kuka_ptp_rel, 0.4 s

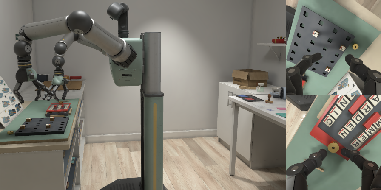R joints 114 28 -114 118 -69 13 135, 451 -112 88, 0 0 -100, 73 69 0, 27, tips 0 -22 144, 23 104 128, 0 23 146, -23 104 127. L joints 131 46 -133 95 -79 28 -25, 534 359 180, -5 -1 -100, 91 42 -5, 47, tips 0 33 145, 23 -103 129, 0 -32 146, -23 -102 129. Torso joints 658. Base. Camera 216 1772 454, -15 -97 -19, -99 16 0

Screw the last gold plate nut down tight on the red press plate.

R: PTP_REL {A1 8.78, A2 7.19, A3 -2.25, A4 2.43, A5 -1.78, A6 6.57, A7 -5.57}
R: GRIP(48.4)
R: SET_thumb({thumb_x 0.0, thumb_y -5.3, thumb_z -0.4})
R: SET_index({index_x 0.0, index_y -0.9, index_z 0.9})
R: SET_middle({middle_x 0.0, middle_y 5.1, middle_z 0.3})
L: PTP_REL {A1 -3.96, A2 -5.28, A3 -0.13, A4 -11.18, A5 0.86, A6 2.30, A7 11.43}
L: GRIP(47.4)
SET_torso({t1 -1.1})
